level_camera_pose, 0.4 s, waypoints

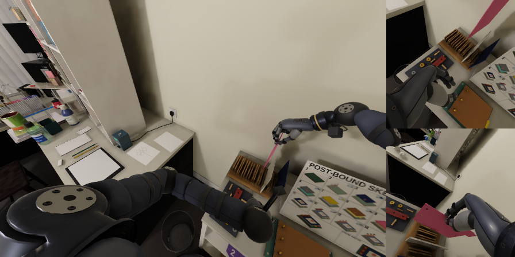R 372 400 393, -9 100 3, -74 -9 67, 0, tips 15 40 124, 24 52 126, 7 52 125, -10 42 56, -22 42 51. L 284 560 160, 74 66 -15, 27 -49 -83, 16, tips 15 -31 124, 23 -62 125, 7 -63 126, -10 -40 66, -21 -39 60. Base. Camera 740, 0 64 77, 100 0 0
R593600348491600503426491567000t500500500i500500500m500500500r500500500l500500500 L571640290574566485527451417016t500500500i500500500m500500500r500500500l500500500 B500500500

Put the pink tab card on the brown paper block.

R599599327478597502457488589000t502518492i497490496m499492495l501499501 L565620296586551502512483402016
